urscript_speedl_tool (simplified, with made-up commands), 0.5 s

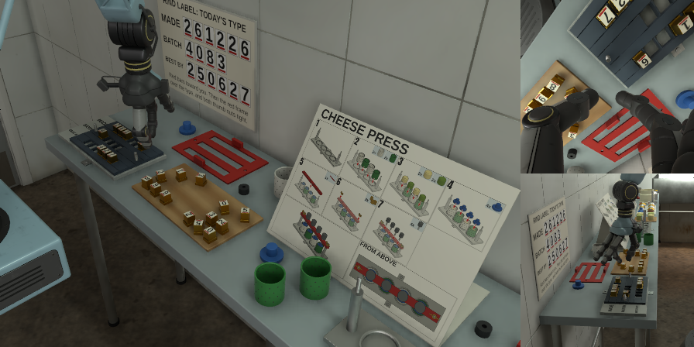R -274 634 1113, 1 100 5, 7 -5 100, 23, tips 0 -24 176, 30 123 159, 0 22 178, -30 120 161. Camera 735, 0 56 83, 100 -1 0

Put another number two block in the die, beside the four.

speedl(in_tool([-0.060, -0.122, 0.038, 0.00, 0.05, -0.87]), a=5)
rq_move(217)
set_thumb([0.000, 0.000, 0.000])
set_index([0.000, 0.004, -0.005])
set_middle([0.000, 0.000, 0.000])
set_ring([0.000, 0.006, -0.006])
